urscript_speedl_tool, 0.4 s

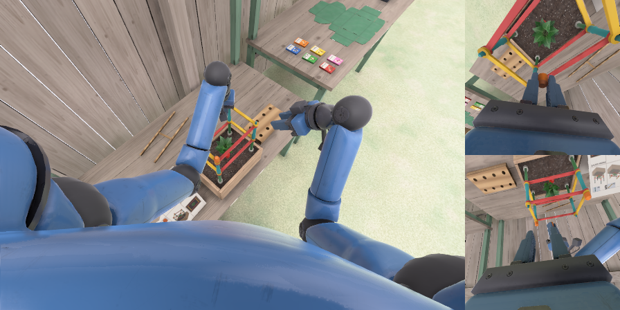R 147 522 376, -49 75 45, -67 0 -74, 32. L -40 642 506, 1 98 19, -100 0 5, 20. Base. Camera 1738, 0 90 44, 100 0 0

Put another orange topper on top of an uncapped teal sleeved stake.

speedl(in_tool([0.000, 0.000, 0.000, 0.00, 0.00, 0.00]), a=5) # right
rq_move(167) # right
speedl(in_tool([-0.007, -0.216, -0.061, 0.13, 0.00, 0.67]), a=5) # left
rq_move(255) # left
set_base([0.000, 0.000, 0.000])
